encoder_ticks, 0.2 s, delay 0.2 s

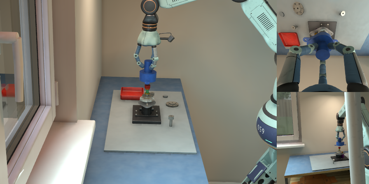R joints 25 26 76 4 70 -66, 499 -228 239, 0 -1 -100, 76 65 -1, 30, tips 0 -23 145, 20 11 145, -20 11 145. Torso joints 241. Base. Camera 1174 1484 781, -33 -88 -34, -94 34 3
2329,2339,2909,2090,2848,1293,30,0,-23,145,20,11,145,-20,11,145,241,0,0,2048

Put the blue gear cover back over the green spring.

2326,2362,2957,2092,2778,1248,15,0,-13,141,8,3,140,-7,4,139,241,0,0,2048
